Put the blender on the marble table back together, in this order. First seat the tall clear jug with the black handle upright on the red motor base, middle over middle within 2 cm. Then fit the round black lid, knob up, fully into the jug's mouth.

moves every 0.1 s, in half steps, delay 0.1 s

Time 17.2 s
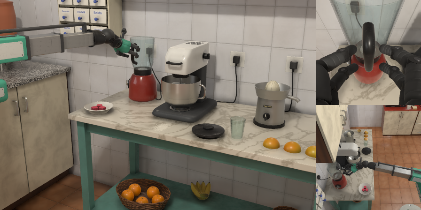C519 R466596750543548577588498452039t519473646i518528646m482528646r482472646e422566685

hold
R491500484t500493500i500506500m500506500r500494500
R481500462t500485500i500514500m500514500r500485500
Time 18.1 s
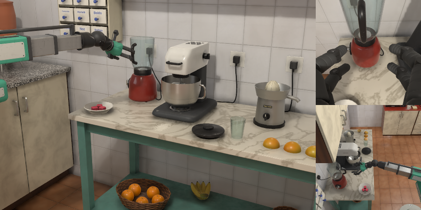C519 R457594722545546577587499450069t519458646i518543647m482543646r482457646e410566655

R511488386505504497500
R524486388507504496500
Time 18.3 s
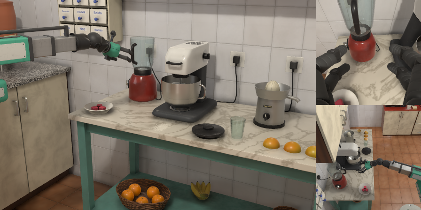C519 R457593709546543577586499449069t519458646i518543647m482543646r482457646e409566643

R539486393507504496500
R550486396507506496500
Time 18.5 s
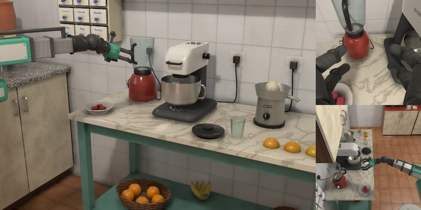C519 R460591697548541578585499448069t519458646i518543647m482543646r482457646e411566633

R562486403507506496500
R571486410507506496500
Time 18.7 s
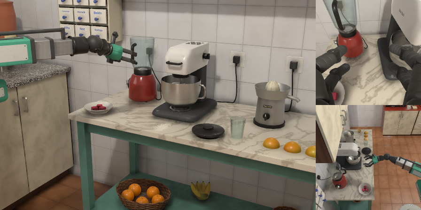C519 R466590685550538578584500446069t519458646i518543647m482543646r482457646e415566623

R580486418507506496500
R586486424507506496500
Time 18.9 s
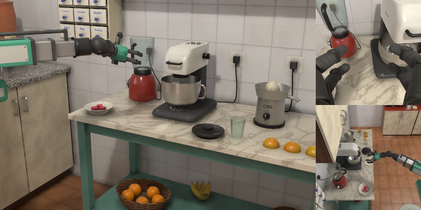C519 R475588675552535578583500444069t519458646i518543647m482543646r482457646e422566616

R592488430505506497500
R596490434504506495500
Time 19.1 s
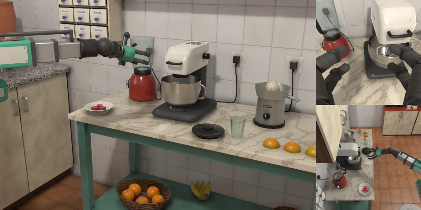C519 R484586667554532578582500443069t519458646i518543647m482543646r482457646e430566610

R600490441504506495500
R602490445505506497500
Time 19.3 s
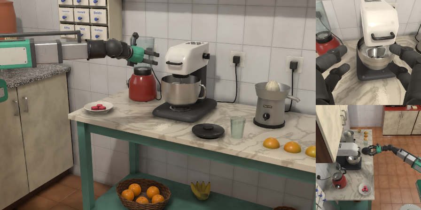C519 R495585660556530577581500441069t519458646i518543647m482543646r482457646e440566605

R605492450503506498500
R607494454503506498500
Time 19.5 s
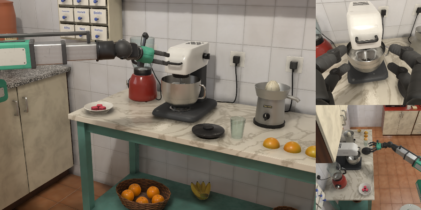C519 R507584654558529576580500440069t519458646i518543647m482543646r482457646e450566600

R610494459503506498500
R609494462
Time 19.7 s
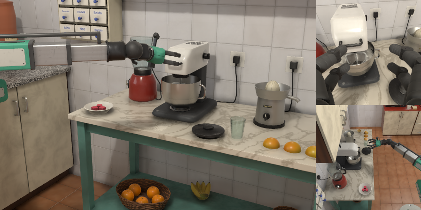C519 R519583649559528576579501438069t519458646i518543647m482543646r482457646e461566597

R611496465501504497500
R610498468501506497500
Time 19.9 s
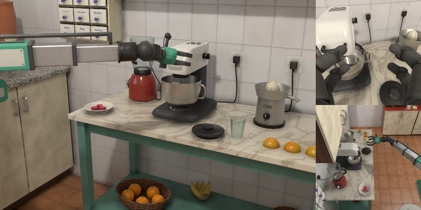C519 R531583645560527575578500437069t519458646i518543647m482543646r482457646e472566594

R602498473
R588498478502504499500
